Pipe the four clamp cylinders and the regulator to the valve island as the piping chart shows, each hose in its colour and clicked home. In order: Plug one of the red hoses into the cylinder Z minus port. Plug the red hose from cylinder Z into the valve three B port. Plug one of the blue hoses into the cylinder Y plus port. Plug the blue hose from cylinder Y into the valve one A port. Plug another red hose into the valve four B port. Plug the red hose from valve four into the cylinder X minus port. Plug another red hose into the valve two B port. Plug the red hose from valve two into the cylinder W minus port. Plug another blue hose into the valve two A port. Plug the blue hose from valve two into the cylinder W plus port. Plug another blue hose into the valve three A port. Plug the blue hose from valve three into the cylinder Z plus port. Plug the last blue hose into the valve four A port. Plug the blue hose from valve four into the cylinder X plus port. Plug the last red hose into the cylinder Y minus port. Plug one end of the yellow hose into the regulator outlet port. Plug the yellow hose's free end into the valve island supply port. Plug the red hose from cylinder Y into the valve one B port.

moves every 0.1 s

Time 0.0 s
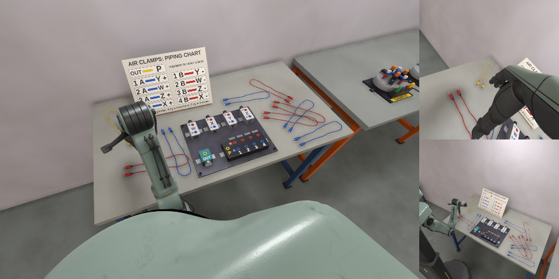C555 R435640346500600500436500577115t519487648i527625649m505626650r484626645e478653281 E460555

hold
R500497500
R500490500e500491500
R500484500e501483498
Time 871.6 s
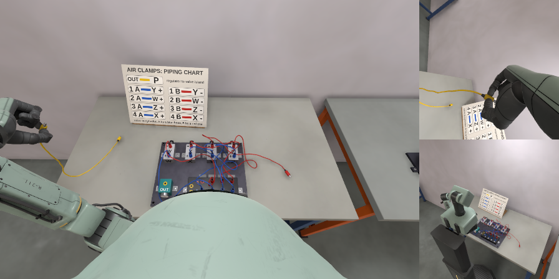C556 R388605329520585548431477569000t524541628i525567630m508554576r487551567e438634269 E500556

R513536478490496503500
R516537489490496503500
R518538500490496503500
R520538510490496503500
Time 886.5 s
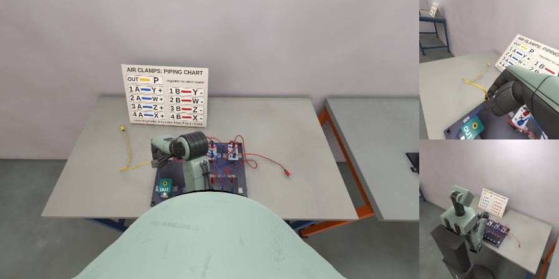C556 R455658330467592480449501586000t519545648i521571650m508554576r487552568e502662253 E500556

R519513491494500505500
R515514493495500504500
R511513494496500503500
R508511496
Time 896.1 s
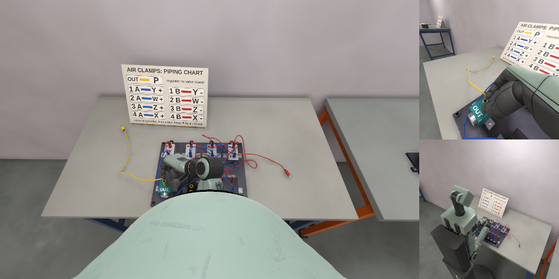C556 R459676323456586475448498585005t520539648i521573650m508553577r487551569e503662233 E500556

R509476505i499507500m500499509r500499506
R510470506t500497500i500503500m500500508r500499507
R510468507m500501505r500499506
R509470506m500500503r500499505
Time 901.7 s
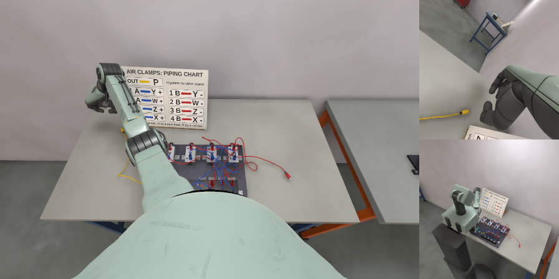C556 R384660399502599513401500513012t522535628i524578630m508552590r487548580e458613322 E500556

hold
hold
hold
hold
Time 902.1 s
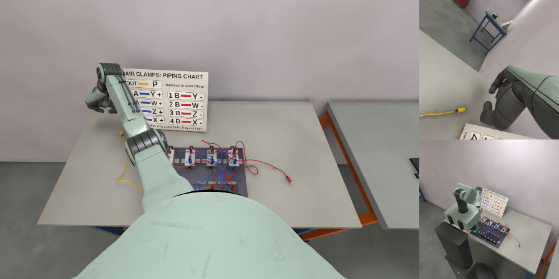C556 R385660399502599513401500513012t522535628i524578630m508552590r487548580e458613320 E500556

hold
hold
hold
hold
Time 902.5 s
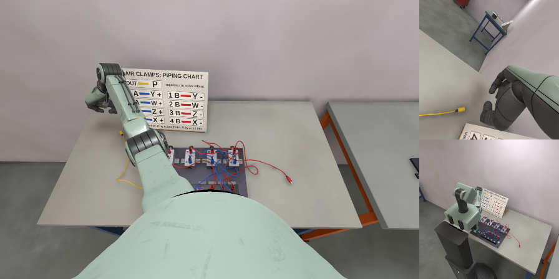C556 R385661398502599512401500513012t522535628i524578630m508552590r487548580e458613318 E500556

hold
hold
R500504501
R500507501
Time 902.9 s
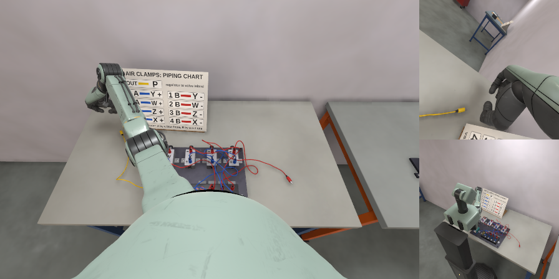C556 R384661398502599513401500513012t522535628i524578630m508552590r487548580e458613319 E500556

R500509500
R501512500
R501517500
R500520500
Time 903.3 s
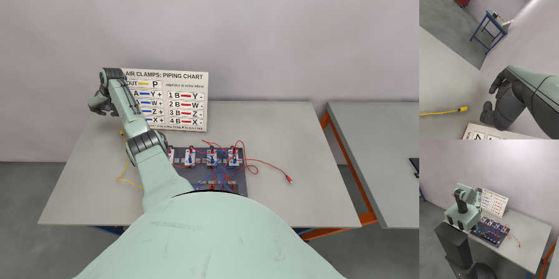C556 R385667399502599512401500513012t522535628i524578630m508552590r487548580e459614319 E500556

R500518501
R500515500
R501511499
R500507500
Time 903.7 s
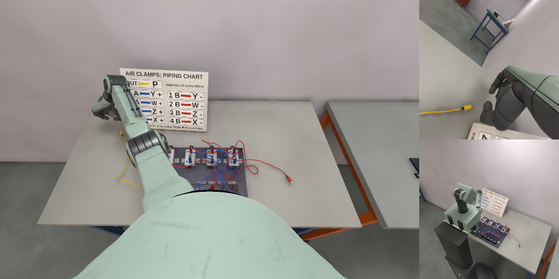C556 R385673398502599513401500513012t522535628i524578630m508552590r487548580e459614319 E500556

hold
hold
hold
hold
hold
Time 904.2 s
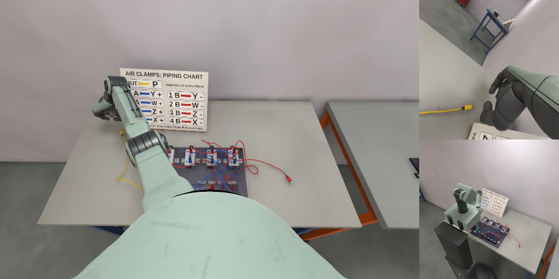C556 R385674399502599513401500513012t522535628i524578630m508552590r487548580e459614319 E500556

R501504499502498500500
R501510499504497500500
R502518499507495499500
R502524498510492499500
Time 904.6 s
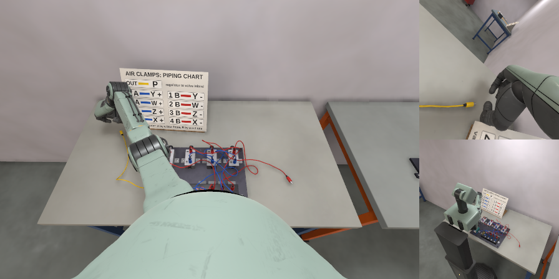C556 R385680399502598521400500507012t522535628i524578630m508552590r487548580e459617317 E500556

R502529497512490500500
R503532497513490500500
R503531498511492500500
R502526499509495501500
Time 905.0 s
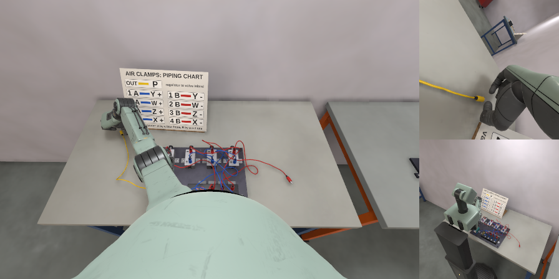C556 R386693398498593537400500493012t522535628i524578630m508552590r487548580e462624312 E500556

R501519499506497501500
R501514498503498500500
R500508500502499500500
R500505500501500500500
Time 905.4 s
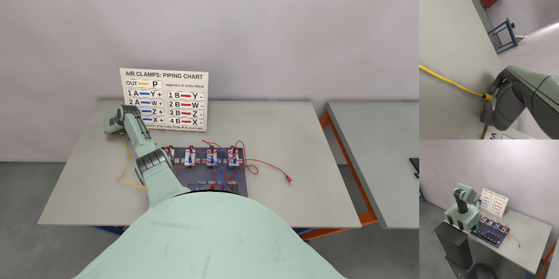C556 R386699398496591542400500491012t522535628i524578630m508552590r487548580e462626310 E500556

R500502500
hold
hold
R500501500
hold
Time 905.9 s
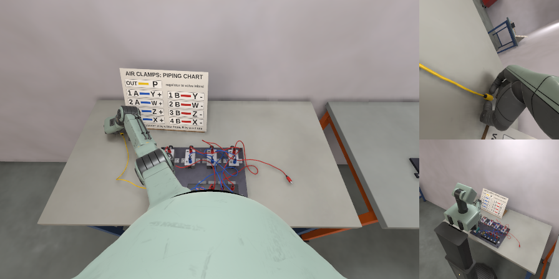C556 R386699398496591542400500491011t522535628i524578630m508552590r487548580e462626310 E500556

R500501500
Ri499500501
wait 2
Rt500503501i500498501
Rt500505500i501496500
Ri501495500
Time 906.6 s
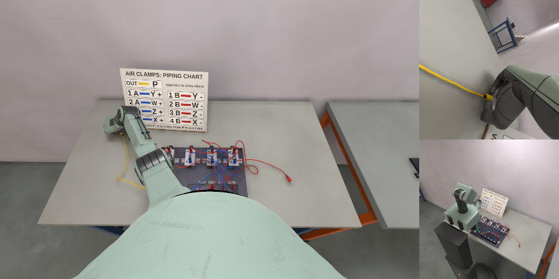C556 R386699398496591542400500491007t522538629i524575630m508552590r487548580e462626311 E500556

Ri501495500
Ri500496500
Rt500501500i500496501
Rt500502500i500496500
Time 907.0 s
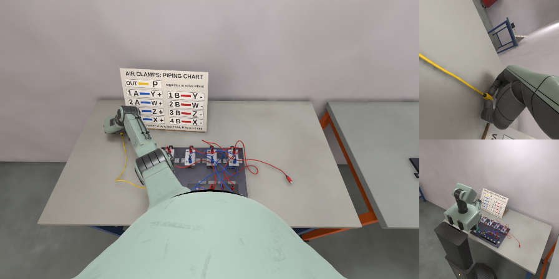C556 R386699398496591542400500491003t522539628i524571630m508552590r487548580e462626311 E500556

Rt500499500i500499500r500500499
R501502500t501503498i501497498m500500497r500500497
Rt501507496i502493496m500499496r500500496
Rt501509496i502492496
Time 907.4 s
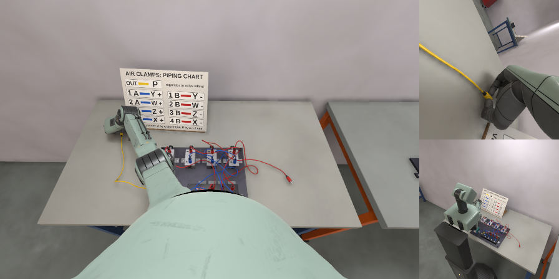C556 R386699398496591542400500491000t523541627i525569629m508552587r487548577e462626310 E500556

Rt500509497i501491497m500500496r500500496
R500499500m500500496
R500495500i501491496m500500496r500500497
R500489500i502492496m500500496r500501497
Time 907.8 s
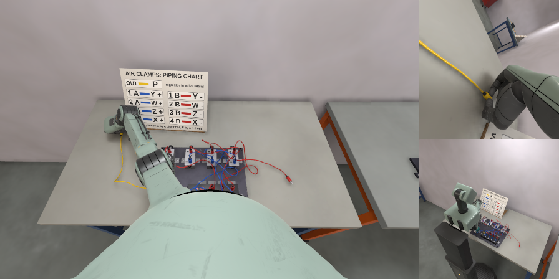C556 R386698398496591542400500491000t522542628i524569631m508552582r487549573e463627310 E500556

R500483500t501504498i501495497m500500496r500501497
R500483500t501503499i501496498m500500496r500501497
R500487500m500500497r500501497
R500492500m500501498r500501497
